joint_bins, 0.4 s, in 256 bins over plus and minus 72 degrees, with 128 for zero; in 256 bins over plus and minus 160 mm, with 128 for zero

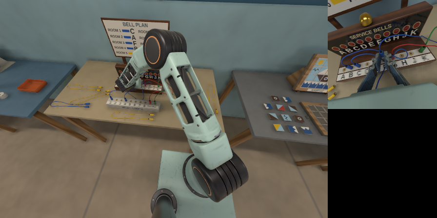R joints -33 54 23 92 -104 49 -53, 599 407 97, 77 1 -64, 1 -100 0, 13. Torso joints 404. Base. Camera -11 144 687, 54 7 -84, 13 -99 0

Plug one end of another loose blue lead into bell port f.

127 129 127 129 123 128 134 0 128 128 128 128
